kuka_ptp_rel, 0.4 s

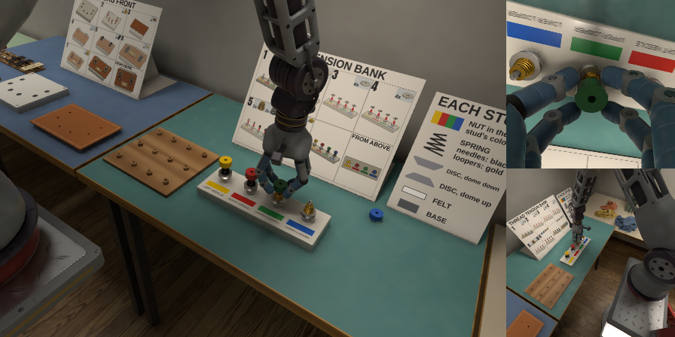R joints 22 46 112 1 23 -128, 644 -193 87, 0 1 -100, -26 97 1, 18, tips 18 -17 147, 18 17 147, -18 17 147, -18 -17 146. Torso joints 573. Base. Camera 120 -429 575, 68 40 -62, 55 -84 6

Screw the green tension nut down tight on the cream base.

PTP_REL {A1 -0.13, A2 -0.01, A3 -0.09, A4 -0.55, A5 0.19, A6 -31.95}
GRIP(0.0)
SET_thumb({thumb_x 0.0, thumb_y 8.5, thumb_z 0.0})
SET_index({index_x 0.0, index_y -6.6, index_z 0.1})
SET_middle({middle_x 0.0, middle_y -7.1, middle_z 0.0})
SET_ring({ring_x 0.0, ring_y 7.0, ring_z 0.2})
